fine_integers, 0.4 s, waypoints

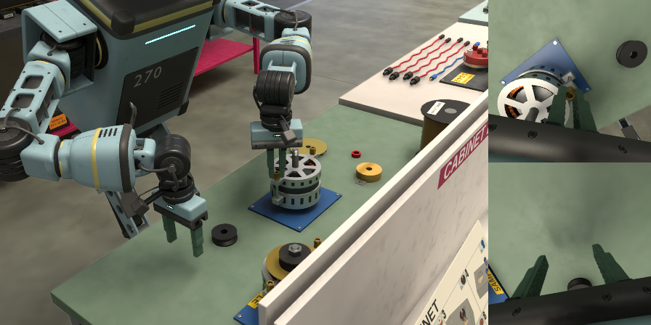R 496 -318 63, 0 0 -100, -100 -1 0, 68. L 543 -62 128, -1 0 -100, -73 -68 1, 12. Base. Camera 1194 -890 784, -58 64 -51, 76 65 -5
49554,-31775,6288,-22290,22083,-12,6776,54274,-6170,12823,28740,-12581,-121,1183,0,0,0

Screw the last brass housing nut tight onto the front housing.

49598,-31799,6240,-22292,22087,0,6776,54331,-6240,12223,28010,-14053,-2,0,-3,19,-2
